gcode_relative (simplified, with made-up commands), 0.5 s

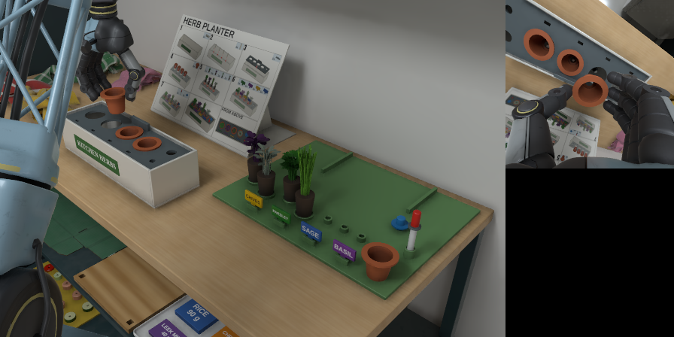R 809 301 188, 2 3 -100, 2 100 3, 62, tips 0 -43 176, 30 38 178, 0 43 178, -30 39 178. Base. Camera -190 -374 662, 81 27 -51, 31 -95 0

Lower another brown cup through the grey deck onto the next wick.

G91 G1 X0.8 Y15.0 Z-25.4 A0.3 B0.8 C0.2 S46.9
